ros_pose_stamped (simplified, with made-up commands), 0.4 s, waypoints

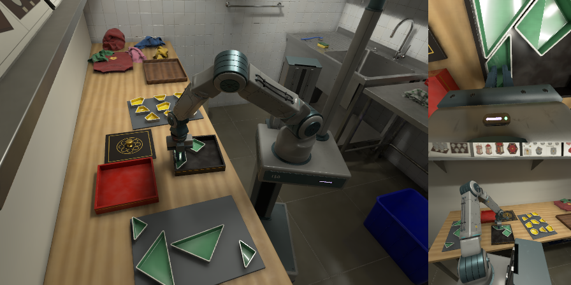R 50 -476 24, 1 2 -100, -28 96 1, 11. Base. Camera 839 -302 802, -77 -2 -64, -8 99 6
pose: {position: {x: 0.0499, y: -0.4756, z: 0.0240}, orientation: {x: -0.142, y: 0.990, z: 0.008, w: 0.004}}
gripper: {position: 0.0115}
base: {forward: 0.0000, left: 0.0000, turn_left: 0.000}

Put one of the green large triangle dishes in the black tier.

pose: {position: {x: 0.0625, y: -0.4742, z: 0.0626}, orientation: {x: -0.181, y: 0.983, z: 0.007, w: 0.004}}
gripper: {position: 0.0109}
